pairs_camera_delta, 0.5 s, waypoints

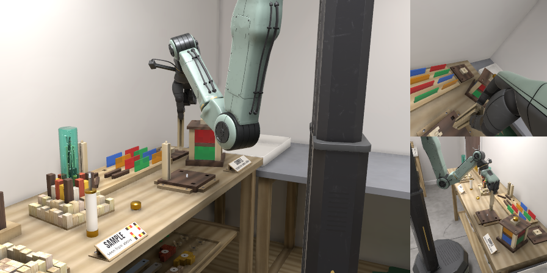R -81 -79 1502, -2 97 24, 9 -23 97, 7, tips 19 37 148, 21 72 150, 9 54 76, -13 51 67. Base. Camera 467, 1 -98 -21

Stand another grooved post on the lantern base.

position x=+86 y=+47 z=+10 rotation rx=-0.2 ry=+19.1 rz=+3.4 grip=-7 thumb thumb_x=+1 thumb_y=+12 thumb_z=-3 index index_x=+2 index_y=-12 index_z=-4 middle middle_x=+0 middle_y=-1 middle_z=+1 ring ring_x=+0 ring_y=+0 ring_z=+0 | base forward=+0 left=+0 turn_left=+0.0
